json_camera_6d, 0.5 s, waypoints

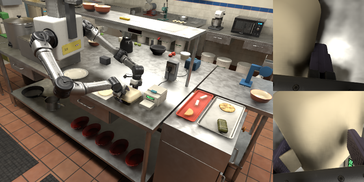R -96 29 1429, 31 44 84, 50 -83 25, 94. L -14 -3 1547, -14 90 41, 56 -26 78, 0. Base. Camera 822, 7 -86 -51
{"right": {"position": [-0.096, 0.029, 1.429], "rotation": [-0.809, -0.345, 0.475, 0.502, -0.827, 0.254], "gripper": 0.094}, "left": {"position": [-0.014, -0.003, 1.547], "rotation": [-0.813, -0.342, 0.472, 0.565, -0.262, 0.783], "gripper": 0.000}, "base": [0.000, 0.000, 0.000]}

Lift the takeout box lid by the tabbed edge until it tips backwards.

{"right": {"position": [-0.101, 0.022, 1.417], "rotation": [-0.810, -0.340, 0.477, 0.496, -0.833, 0.248], "gripper": 0.094}, "left": {"position": [-0.013, -0.003, 1.549], "rotation": [-0.812, -0.344, 0.472, 0.565, -0.259, 0.784], "gripper": 0.000}, "base": [0.000, 0.000, 0.000]}
